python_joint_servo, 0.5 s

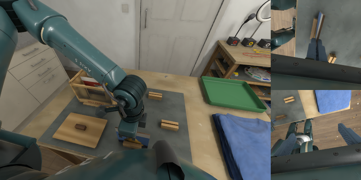R joints 9 140 26 98 -31 108 -153, 284 -304 514, 0 0 -100, 0 -100 0, 110. L joints 118 21 -119 134 -82 59 14, 275 66 139, 0 0 -100, 100 0 0, 3. Torso joints 452. Base. Head 13 45. Camera 109 18 522, 69 16 -70, 22 -98 0
right.servo_j([0.156, 2.451, 0.461, 1.703, -0.548, 1.891, -2.679])
right.gripper.move(0.110)
left.servo_j([2.059, 0.366, -2.081, 2.330, -1.433, 1.038, 0.238])
left.gripper.move(0.003)
torso.move(0.452)
base.move(0.000, 0.000, 0.000)
head.move(0.220, 0.780)

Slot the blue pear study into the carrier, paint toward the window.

right.servo_j([0.156, 2.451, 0.461, 1.705, -0.548, 1.889, -2.678])
left.servo_j([2.167, 0.437, -1.975, 2.326, -1.240, 1.130, 0.133])
left.gripper.move(0.000)
head.move(0.217, 0.780)
